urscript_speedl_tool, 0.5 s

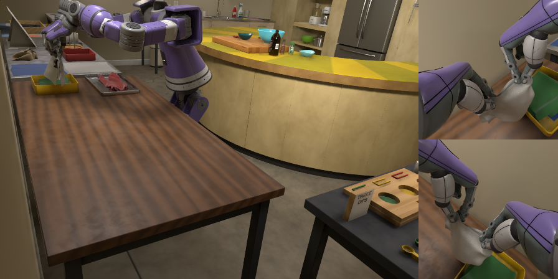R -690 321 1577, 13 98 -15, -70 -2 -71, 0, tips 15 40 125, 24 47 125, 6 53 125, -10 42 58. L -647 321 1504, -7 98 18, 95 1 30, 0, tips 15 -40 125, 25 -53 126, 7 -55 124, -11 -43 55. Base. Camera 1409, 3 41 91, 100 -8 0

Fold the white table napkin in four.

speedl(in_tool([-0.136, 0.010, -0.026, -0.03, 0.00, 0.12]), a=5) # right
rq_move(255) # right
set_thumb([0.000, 0.000, 0.000]) # right
set_index([0.000, 0.000, 0.000]) # right
set_middle([0.000, 0.000, 0.000]) # right
set_ring([0.000, 0.000, 0.000]) # right
speedl(in_tool([0.112, -0.085, 0.026, -0.02, 0.01, 0.12]), a=5) # left
rq_move(255) # left
set_thumb([0.000, 0.000, 0.000]) # left
set_index([0.000, 0.000, 0.000]) # left
set_middle([0.000, 0.000, 0.000]) # left
set_ring([0.000, 0.000, 0.000]) # left
set_base([0.000, 0.000, 0.000])
